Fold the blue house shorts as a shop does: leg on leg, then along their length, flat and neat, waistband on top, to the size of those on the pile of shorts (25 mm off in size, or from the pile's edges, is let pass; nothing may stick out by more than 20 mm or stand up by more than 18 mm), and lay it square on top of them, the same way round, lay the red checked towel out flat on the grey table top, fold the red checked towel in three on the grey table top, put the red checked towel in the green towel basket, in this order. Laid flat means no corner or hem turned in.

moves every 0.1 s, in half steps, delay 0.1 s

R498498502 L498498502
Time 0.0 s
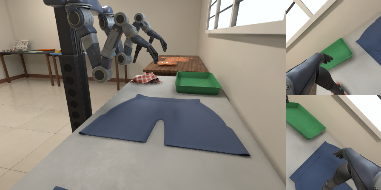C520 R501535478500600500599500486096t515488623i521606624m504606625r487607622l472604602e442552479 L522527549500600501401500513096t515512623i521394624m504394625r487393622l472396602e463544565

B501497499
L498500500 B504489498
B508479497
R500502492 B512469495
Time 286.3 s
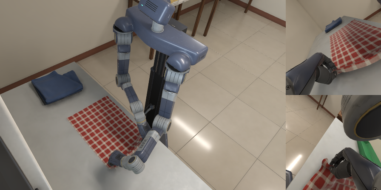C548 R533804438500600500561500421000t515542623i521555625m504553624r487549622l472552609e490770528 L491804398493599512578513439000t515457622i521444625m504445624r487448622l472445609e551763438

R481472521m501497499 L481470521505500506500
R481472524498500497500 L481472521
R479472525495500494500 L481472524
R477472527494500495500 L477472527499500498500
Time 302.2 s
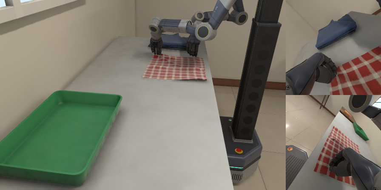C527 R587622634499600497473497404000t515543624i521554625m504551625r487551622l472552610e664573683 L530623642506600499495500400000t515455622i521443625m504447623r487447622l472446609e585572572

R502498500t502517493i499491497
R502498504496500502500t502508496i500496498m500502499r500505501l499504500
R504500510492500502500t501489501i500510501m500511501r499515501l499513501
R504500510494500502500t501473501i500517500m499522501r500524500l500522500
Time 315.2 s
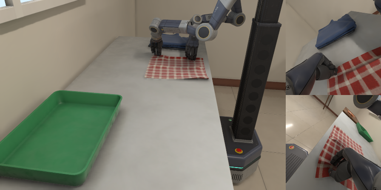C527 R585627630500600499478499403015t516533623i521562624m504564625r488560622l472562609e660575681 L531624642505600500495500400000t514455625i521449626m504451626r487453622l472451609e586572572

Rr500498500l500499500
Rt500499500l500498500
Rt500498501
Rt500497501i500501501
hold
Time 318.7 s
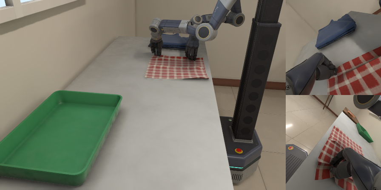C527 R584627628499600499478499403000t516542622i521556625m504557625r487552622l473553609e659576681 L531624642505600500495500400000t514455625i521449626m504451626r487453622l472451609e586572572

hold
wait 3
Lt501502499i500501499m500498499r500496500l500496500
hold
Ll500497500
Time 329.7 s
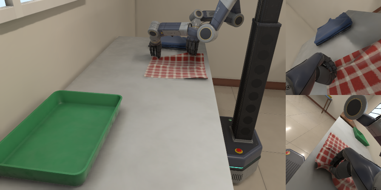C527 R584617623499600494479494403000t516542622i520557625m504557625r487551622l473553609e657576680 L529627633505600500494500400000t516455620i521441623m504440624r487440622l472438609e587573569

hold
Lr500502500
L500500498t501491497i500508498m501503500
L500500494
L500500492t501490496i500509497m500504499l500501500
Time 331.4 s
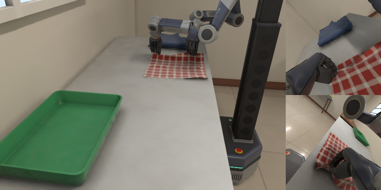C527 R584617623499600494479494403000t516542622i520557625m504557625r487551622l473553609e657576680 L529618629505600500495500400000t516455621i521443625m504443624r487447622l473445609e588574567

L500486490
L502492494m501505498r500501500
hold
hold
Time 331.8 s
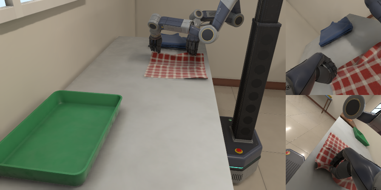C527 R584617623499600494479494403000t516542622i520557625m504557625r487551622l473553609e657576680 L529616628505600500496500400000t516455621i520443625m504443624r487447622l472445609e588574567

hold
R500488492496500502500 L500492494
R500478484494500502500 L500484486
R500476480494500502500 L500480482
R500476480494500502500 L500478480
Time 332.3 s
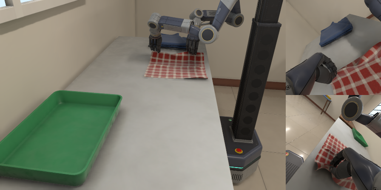C527 R583614621498600491479491403000t516542622i520557625m504557625r487551622l473553609e657576680 L528614626505600500495500400000t516455621i520443625m505443624r487448622l472445609e588574566

R498476480494500502500 L498476480504498500500
R498476478 L498476478506498500500
R498476476 L500478476508500500500
R498476476 L498478476508500500500
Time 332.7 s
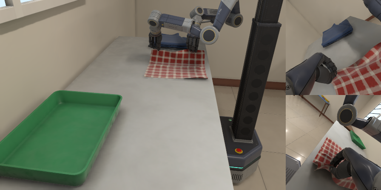C527 R583608616497599487479487403000t516542622i520557625m504557626r487551622l473553609e654577679 L528609621505600503496504400000t516455621i520443625m505443624r487448622l472445609e589574564

R498476474504498500500 L498476474508500498500
R498474472506498498500 L498476472508500500500
R498474470504500498500 L498476472510500500500
R498476470504500500500 L498478470510500500500
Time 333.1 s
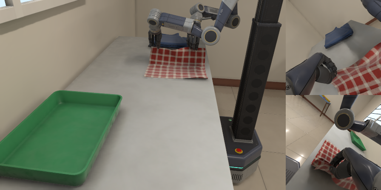C527 R582603610498599490479490403000t516542622i520557625m504557626r487551622l473553609e648579676 L527604616505599510496510401000t516455621i520443625m505443624r487448622l472445609e590575563

R498476466504500500500 L498478468508500500500
R496476464504500500500 L498478466508500498500
R498478462504500500500 L496478462510500498500
R496482460504500498500 L496482460510500500500
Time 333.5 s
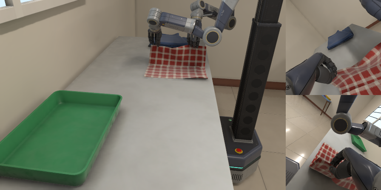C527 R581598602498600493479493402000t516542622i520557625m504557625r487551622l473553609e640580672 L526599609506598517497518402000t516455621i520443625m505443624r487448622l472445609e590574561

R496494458504498498500 L496494460508500500500
R496504460504500500500 L496506462508498500500
R498512462506500500500 L496512464
R498514464506500500500 L498516466
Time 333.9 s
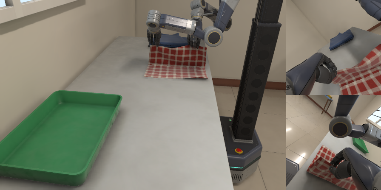C527 R580597594499600497480497402000t516542622i520557625m504557625r487551622l473553609e633580667 L525599600506597524498524403000t516455622i520443625m505443624r487448622l472445609e591575559

R496516466506500500500 L498516470
R498518468506500498500 L498516472
R498518472506498498500 L498516474
R498518474506498500500 L498518474
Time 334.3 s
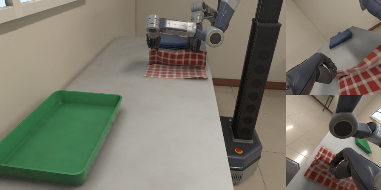C527 R579601586501600503480503402000t516542622i520557625m504557625r487551622l473553609e628580662 L524603593506597524497524403000t516455622i520443625m505443624r487448622l472445609e591574557

R498518474506500500500 L498518476
R498518476506500500500 L498516478
R498518478506500498500 L498516480
R500518478506500498500 L500516482
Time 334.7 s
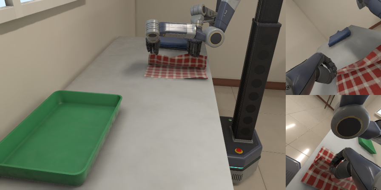C527 R578606580501600508481508402000t516542622i520557625m504557625r487551622l473553609e624579658 L523607588506597524498524403000t516455622i520443625m505443624r487448622l472445609e590574556

R500518480506500500500 L500516482500498500500
R500518482504500500500 L500518482
R498518480504500500500 L500518484
R500518482506500500500e494494478 L498518484
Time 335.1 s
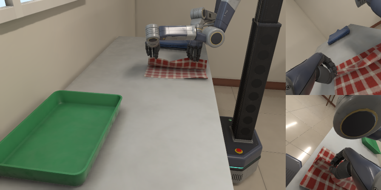C527 R577610576503599512481512403000t516542622i520556625m504557625r487551622l473553609e621578655 L523611583506597525498525403000t516455621i520443625m505443624r487448622l472445609e590574555

R500518484504500500500 L498518484
R500518486504498500500 L500516488
R500510492 L502510494
R502502500500500500500
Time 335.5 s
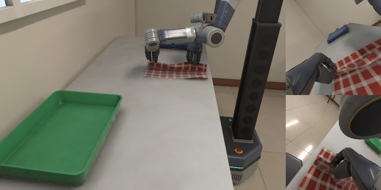C527 R577614572503599516482516403000t516542623i520556625m504557625r487551622l473553609e620577651 L522615580506597524498525403000t516455621i520443625m505443624r487448622l472445609e589573554

hold
hold
hold
hold
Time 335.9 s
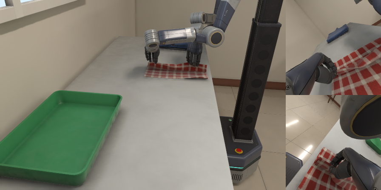C527 R577615572503599516482516403000t516542623i520556625m504557625r487551622l473553609e620577652 L522615580506597524498524403000t516455622i520443625m505443624r487448622l472445609e589573554

hold
L502498504
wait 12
R502502496 L502500494
R500504490t501511495i500492497m500497498r500503500l499503500 L502504488t501492496i500507497m500501499r500496501l499497500
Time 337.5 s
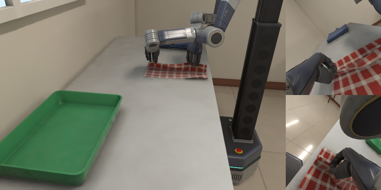C527 R577615572503599516481516403000t516542623i520556625m504557625r487551622l473553609e620577651 L522615580506597524498524403000t516455621i520443625m505443624r487448622l472445609e589573554

R500502486t500494500i501505500m500508500r500512501l498514501 L500502486t500509501i500494500m499491501r500488501l498488501
R500498486t499478502i501517500m500516500r500522500l499523501 L500498488t499525503i500483501m499483501r500476501l498480501
R500496490t499473502i501521500r500524499l500520500 L500496490t499529503i500479501m500485501r501481500l500482500
R500494496i500517500m500515500 L500494494t499522502m500487500r501489499
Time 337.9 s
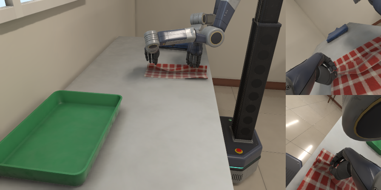C527 R577615569503599516482516403020t515531624i521566625m504567625r487566622l471569611e618576649 L522616577506597524498525403022t516469624i521433625m504431625r487431623l470431611e588573553

Rt500490500m500508500l501508499 Lt500510500i500494500r500494499l502492499
R502496500l501505499 Lt500503500
R502498500
hold
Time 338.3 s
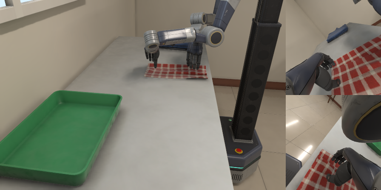C527 R576614568503599516482516403047t515516624i521578625m504577625r487579621l472580609e618576649 L522615576506597524498525403047t515484624i521423626m504422625r487422622l472420610e588573553

R502500502 L502498502
R502500510 L504498510
R502500520 L506498520
R504500526 L508500528
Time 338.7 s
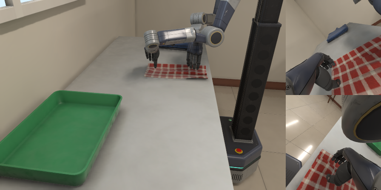C527 R576615569503599516482516403047t515515624i521578625m504577625r487579621l472580609e619576650 L522615577506597524498525403047t515485624i521423626m504422625r487422622l472420609e589573553

R504502528 L508502530
R504506526 L508504530
R506508526 L508504530
R504510526 L508506530
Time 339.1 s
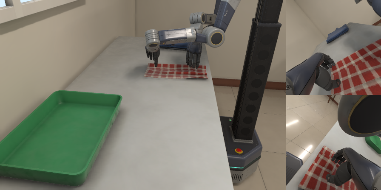C527 R577616575503599516481516403047t515515624i521578625m504577625r487579621l472580609e621578654 L523616584506597524498524403047t515485624i521423626m504422625r487422622l472420609e591574556

R504512524 L508508530
R504516522 L508512528
R504520518 L508514526
R504522512 L506518520
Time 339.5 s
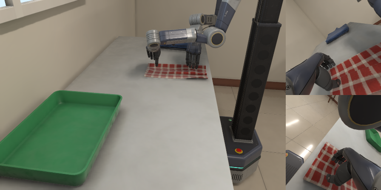C527 R577619580503599516482516403047t515515624i521578625m504577625r487579621l472580609e624579658 L524619590506597524498524403047t515485624i521423626m504422625r487422622l472420609e593575557

R504524506 L506522512
R502520502 L504522504
R502516498 L502518500
R500510494 L500508492
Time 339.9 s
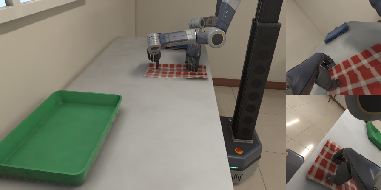C527 R578624581503599516481516403047t515515624i521578625m504577625r487579621l472580609e625579659 L525624592506597524498524403047t515485624i521423626m504422625r487422622l472420609e593575558

R500502488 L500500486
R500500486 L498498482
R500500484 L498498482
R500500484m500501500 L498498482
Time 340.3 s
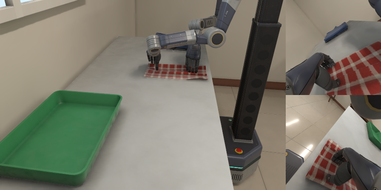C527 R577625578503599516482516403046t515516624i521577625m504577625r487579621l472580609e623579657 L524624589506597524498525403047t515484624i521423626m504422625r487422622l472420609e592575557

R500500486 L498498484
R500500486 L500498484
R500500486m501502500 L500498484
R500500486 L498500484
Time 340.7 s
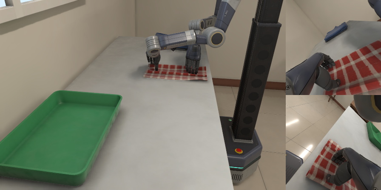C527 R577625575503599516482516403046t515516624i521577625m504577625r487579621l472580609e621578654 L524624585506597524498525403047t515484624i521423626m504422625r487422622l472420609e591574556

R500498486 L500500484
R500500492i501502501
L500498498
Rm499501501
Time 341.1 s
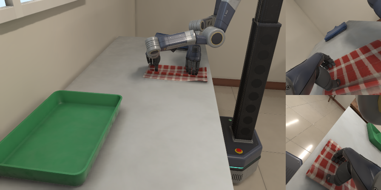C527 R576625572503599516482516403047t515516624i521577625m505578625r487579621l472580609e620577653 L523624582506597524498525403047t515484624i521423626m504422625r487422622l472420609e590574555

L502498502
Rm499499500 L502498502498500500500
R502502502496500500500 L502500502494500500500
R502502504490500502500i500502500 L502500504488500502500
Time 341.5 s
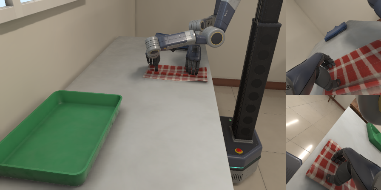C527 R576625572503599515482516403047t515515624i521577626m504578625r487579621l472580609e621577653 L523624582506597523498523403047t515484624i521423626m504422625r487422622l472420609e590574555

R502504506486500504500 L502502506482500502500
R504504506484500504500 L504504508480500500500
R504504506482500502500 L504504506478498500500
R502504506482500502500 L502504506478498500500
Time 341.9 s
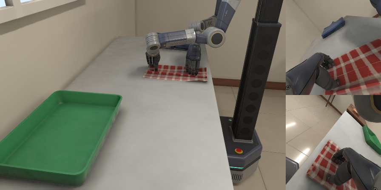C527 R576625572501600504481504402047t515516624i521578626m504578625r487579621l472580609e625579658 L523625582506599510498510401047t515484624i521423626m504422625r487422622l472420609e592575556

R502502506484500504500 L502502506482500500500
R502502504488500504500 L502500504486500500500
R502502504494500502500t500499501i500499500 L502500502492500502500
hold
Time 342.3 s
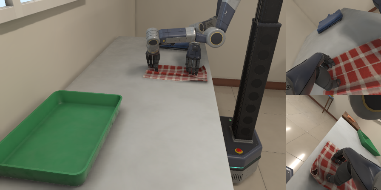C527 R576626573499600494481494402047t515516624i521579626m504578625r487579621l472580609e628580662 L523626583505600497499497400047t515484624i521423626m504422625r487422622l472420609e592575557

hold
hold
R502504494t500495500i500503500m500504500r501503500l500504500 L500500494t500504500i500496500m500496500r500496500l500496500
R500504488t499489500i500507500m500508500r501507500l501506501 L500498488t500508500i500492500m500492500r500492500l501494500
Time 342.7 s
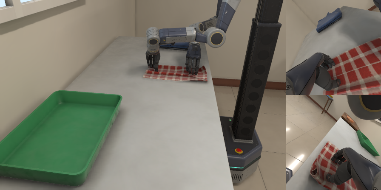C527 R576625572499600494481494402048t515515625i521578626m504578625r487579621l472581609e627580661 L523626582505600497499497400048t515485624i521422626m504421625r487421622l472419610e592575557

R500506490t499489499 L500498490t500507500
Rt499491499l500503500 Ll500497500
Rl500501499 Ll499498500
R504504504l499502499
